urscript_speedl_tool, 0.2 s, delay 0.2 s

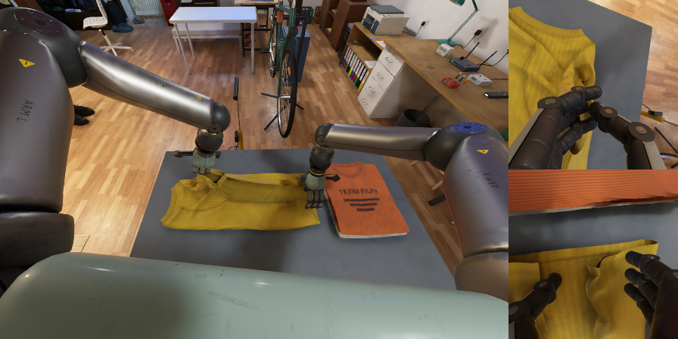R 241 695 336, 1 97 -24, 5 -24 -97, 79, tips 0 -49 145, 23 48 146, 0 48 147, -23 47 147. L -217 566 412, -38 90 21, -10 -27 96, 0, tips 0 3 142, 23 1 144, 0 -12 147, -23 -1 144. Base. Head 5 55. Camera 736, 0 82 57, 100 0 0

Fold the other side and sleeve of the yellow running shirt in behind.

speedl(in_tool([0.000, 0.000, 0.000, 0.00, 0.00, 0.00]), a=5) # right
rq_move(94) # right
set_thumb([0.000, 0.000, 0.000]) # right
set_index([0.000, 0.000, 0.000]) # right
set_middle([0.000, 0.000, 0.000]) # right
set_ring([0.000, 0.000, 0.000]) # right
speedl(in_tool([0.000, 0.041, -0.014, 0.05, -0.03, 0.07]), a=5) # left
rq_move(254) # left
set_thumb([0.000, 0.000, 0.000]) # left
set_index([0.000, 0.000, 0.000]) # left
set_middle([0.000, 0.000, 0.000]) # left
set_ring([0.000, 0.000, 0.000]) # left
set_base([0.000, 0.000, 0.00])
set_head([0.00, 0.00])
